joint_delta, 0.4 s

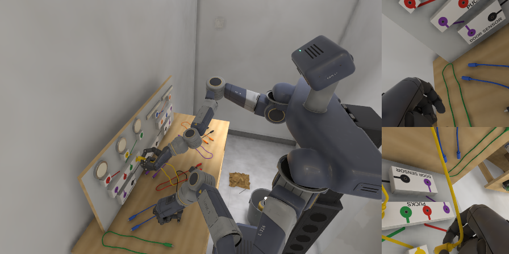R joints 13 94 -109 90 17 -41 -36, 626 69 256, 100 6 3, -2 71 -70, 2, tips 18 34 106, 19 56 108, 6 45 63, -10 42 56, -22 41 51. L joints 59 83 -102 119 40 -79 76, 455 237 143, -2 13 -99, -98 -18 0, 11, tips 17 -28 106, 17 -66 108, 6 -43 74, -10 -40 66, -22 -39 60. Torso joints 636. Base. Camera 302 626 878, 16 -79 -59, -98 -21 2

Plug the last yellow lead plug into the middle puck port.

R499499500493502506498498t502512494i503488493m500500500r500500500l500500500 L501501500500501501498500t500500500i500500500m500500500r500500500l500500500
